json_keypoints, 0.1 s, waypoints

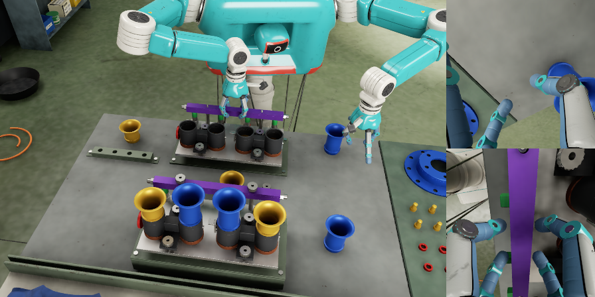R 300 -119 119, 2 0 -100, 58 -81 1, 48, tips 0 -31 122, 31 0 123, 0 31 123, -31 0 123. L 450 251 110, -1 0 -100, 0 -100 0, 34, tips 0 24 123, 96 0 109, 0 -23 123, -96 0 109. Base. Camera 1316 -193 916, -72 3 -69, 3 100 0
{"right": {"points": [298.4, -118.4, 238.8, 280.5, -90.9, 118.4, 320.1, -146.4, 119.2], "thumb": [0.0, -30.9, 122.4], "index": [31.1, 0.0, 123.2], "middle": [0.0, 30.6, 123.0], "ring": [-30.8, 0.0, 123.1]}, "left": {"points": [451.6, 251.1, 230.5, 450.2, 224.4, 110.5, 450.2, 278.2, 110.5], "thumb": [0.0, 23.8, 123.1], "index": [96.1, 0.0, 108.7], "middle": [0.0, -23.4, 123.4], "ring": [-96.0, 0.0, 108.8]}, "base": [0.0, 0.0, 0.000]}

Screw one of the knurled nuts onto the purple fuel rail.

{"right": {"points": [299.7, -118.7, 248.5, 281.4, -90.3, 128.4, 320.2, -146.4, 128.6], "thumb": [0.0, -30.3, 122.4], "index": [31.6, 0.0, 122.6], "middle": [0.0, 31.1, 122.8], "ring": [-31.3, 0.0, 122.9]}, "left": {"points": [451.6, 251.4, 230.1, 450.6, 224.7, 110.0, 450.7, 278.7, 110.1], "thumb": [0.0, 23.9, 123.1], "index": [95.7, 0.0, 109.1], "middle": [0.0, -23.0, 123.0], "ring": [-95.4, 0.0, 109.3]}, "base": [-0.1, 0.0, -0.001]}
